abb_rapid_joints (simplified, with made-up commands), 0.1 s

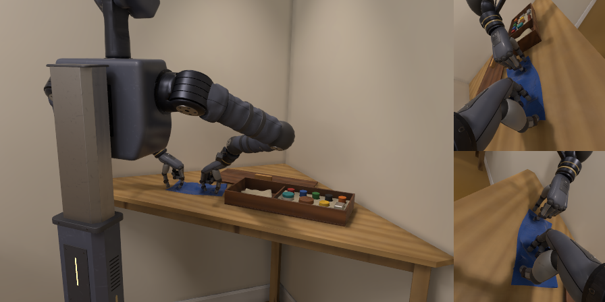R joints 58 38 -86 89 92 -45 -47, 486 -83 15, 0 0 -100, 8 100 0, 21, tips 15 22 124, 15 71 125, 6 44 74, -10 40 66, -21 39 60. L joints 49 41 -76 99 71 -45 -23, 467 77 20, 1 0 -100, -29 96 0, 21, tips 15 -22 124, 15 -72 125, 6 -43 73, -10 -41 65, -22 -40 59. Torso joints 746. Base. Camera -895 -743 550, 89 38 -24, 39 -92 1
T_ROB_R: MoveAbsJ [57.9,38.3,-85.7,88.6,91.9,-45.0,-47.1], v10, fine, tool0;
T_ROB_R: g_MoveTo 20.9;
T_ROB_R: Set_thumb [15.2,21.6,123.7];
T_ROB_R: Set_index [15.4,71.4,125.1];
T_ROB_R: Set_middle [6.1,43.7,74.4];
T_ROB_R: Set_ring [-9.6,40.3,66.0];
T_ROB_R: Set_little [-21.4,39.0,59.6];
T_ROB_L: MoveAbsJ [48.6,40.8,-76.3,98.5,71.1,-45.4,-23.3], v10, fine, tool0;
T_ROB_L: g_MoveTo 20.7;
T_ROB_L: Set_thumb [14.8,-21.8,124.2];
T_ROB_L: Set_index [14.9,-72.0,125.2];
T_ROB_L: Set_middle [6.1,-43.0,72.6];
T_ROB_L: Set_ring [-9.9,-41.2,64.6];
T_ROB_L: Set_little [-21.6,-39.6,58.9];
Set_torso [746.3];
Set_base [0.0,0.0,0.0];

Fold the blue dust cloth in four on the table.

T_ROB_R: MoveAbsJ [57.6,38.6,-85.5,88.4,92.4,-45.2,-47.9], v30, fine, tool0;
T_ROB_R: g_MoveTo 30.8;
T_ROB_R: Set_thumb [15.9,13.5,123.8];
T_ROB_R: Set_index [15.3,75.2,125.2];
T_ROB_R: Set_middle [6.0,43.6,74.5];
T_ROB_R: Set_ring [-9.7,40.4,66.0];
T_ROB_R: Set_little [-21.2,39.3,59.8];
T_ROB_L: MoveAbsJ [48.5,41.2,-76.2,98.6,71.5,-45.4,-23.8], v30, fine, tool0;
T_ROB_L: g_MoveTo 26.0;
T_ROB_L: Set_thumb [14.9,-18.2,124.1];
T_ROB_L: Set_index [15.3,-75.4,125.3];
T_ROB_L: Set_middle [6.5,-43.1,74.0];
T_ROB_L: Set_ring [-9.9,-40.2,65.6];
T_ROB_L: Set_little [-20.8,-38.8,59.5];
